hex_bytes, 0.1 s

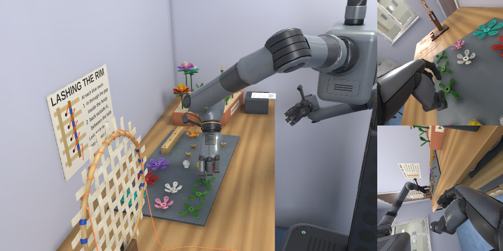R 440 550 1335, -9 -44 -89, -83 53 -18, 50, tips 17 13 124, 27 79 125, 6 80 125, -16 80 121. L 30 589 921, 1 100 0, 8 0 100, 15, tips 17 -24 108, 26 -68 109, 6 -43 75, -13 -40 67. Base. Camera 1491, -2 41 91, 100 5 0

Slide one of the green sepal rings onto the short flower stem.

80080080080080080079E80080080080080080080080080080080080080A80D835800800800D76800800800800800800800800800800800800800800800
